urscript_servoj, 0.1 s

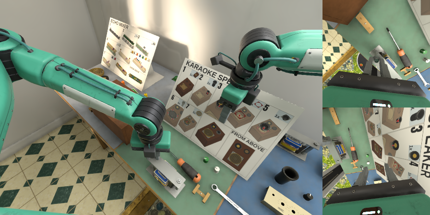R joints 115 45 -107 123 -75 82 23, 465 -176 224, 0 -1 -100, 78 -63 0, 50. L joints 98 25 -109 131 86 -73 -75, 370 53 95, 0 -1 -100, 1 -100 1, 21. Torso joints 582. Base. Camera 135 6 593, 68 5 -73, 8 -100 0
servoj([2.0005, 0.7922, -1.8596, 2.1425, -1.3102, 1.4392, 0.3995]) # right
rq_move(140) # right
servoj([1.7187, 0.4402, -1.8981, 2.2777, 1.4976, -1.2762, -1.3053]) # left
rq_move(206) # left
set_torso([0.582])
set_base([0.000, 0.000, 0.0000])

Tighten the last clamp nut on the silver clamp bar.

servoj([1.6983, 0.4390, -1.8794, 2.2736, 1.4929, -1.3033, -0.8160]) # left
set_base([0.000, 0.000, -0.0002])
